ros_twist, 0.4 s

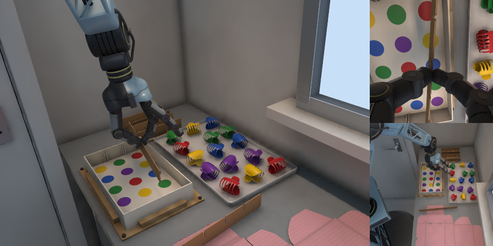R 630 87 110, 9 -8 -99, 77 -62 12, 0, tips 0 -10 174, 30 100 175, 0 9 176, -30 100 175. Base. Camera 47 -392 527, 77 45 -46, 47 -88 -8

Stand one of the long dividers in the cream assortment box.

twist: {linear: {x: -0.050, y: -0.020, z: -0.013}, angular: {x: 0.00, y: -0.01, z: 0.32}}
gripper: {position: 0.000}
thumb: {thumb_x: 0.000, thumb_y: 0.000, thumb_z: 0.000}
index: {index_x: 0.000, index_y: 0.000, index_z: 0.000}
middle: {middle_x: 0.000, middle_y: 0.000, middle_z: 0.000}
ring: {ring_x: 0.000, ring_y: 0.000, ring_z: 0.000}
cmd_vel: {linear: {x: 0.000, y: 0.000}, angular: {z: 0.000}}
